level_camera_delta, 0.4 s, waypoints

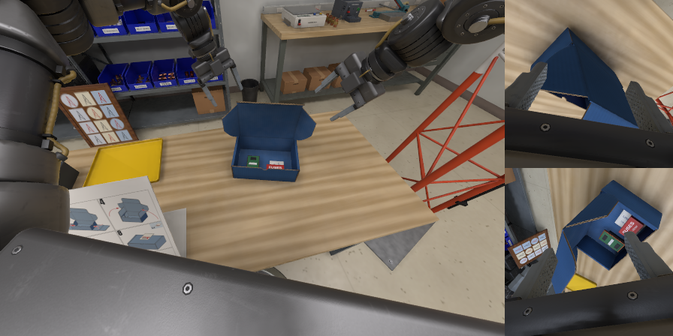R 216 276 436, -39 85 35, 47 51 -72, 82. L -87 313 547, 33 94 -2, 81 -28 51, 96. Base. Head 10 54. Camera 560, 0 80 59, 100 0 0

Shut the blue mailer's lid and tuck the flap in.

R498527577475468488516 L508522490500500500500 B500500499 E500500
